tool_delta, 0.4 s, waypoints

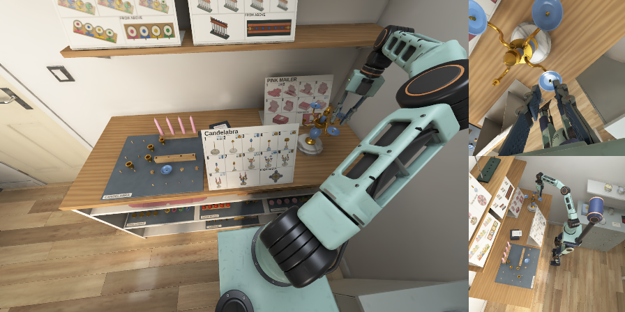R 455 443 539, -10 99 -11, 89 4 -45, 28. Base. Head -7 53. Camera 716, 0 80 60, 100 0 0

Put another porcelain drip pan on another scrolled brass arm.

R531477483492512448472
